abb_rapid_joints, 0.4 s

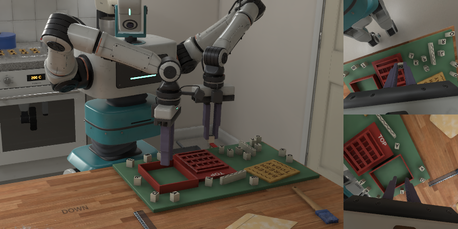R joints 130 23 -127 98 -54 70 16, 453 -118 96, 0 -1 -100, 65 -76 0, 30. L joints 139 29 -129 121 -56 64 49, 357 127 88, -1 0 -100, 34 94 0, 20. Torso joints 365. Base. Camera 1555 -922 677, -76 57 -31, 59 81 2
T_ROB_R: MoveAbsJ [129.7,22.7,-126.9,97.9,-54.3,70.3,15.6], vmax, fine, tool0;
T_ROB_R: g_MoveTo 29.5;
T_ROB_L: MoveAbsJ [138.6,28.6,-128.6,120.6,-55.7,63.5,48.7], vmax, fine, tool0;
T_ROB_L: g_MoveTo 19.5;
Set_torso [365.3];
Set_base [0.0,0.0,0.0];

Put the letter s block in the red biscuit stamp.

T_ROB_R: MoveAbsJ [125.4,11.9,-127.3,85.6,-50.7,69.1,58.4], vmax, fine, tool0;
T_ROB_R: g_MoveTo 29.7;
T_ROB_L: MoveAbsJ [138.0,22.4,-129.5,114.7,-52.4,61.4,95.8], vmax, fine, tool0;
T_ROB_L: g_MoveTo 18.2;
Set_base [-0.1,0.1,0.0];
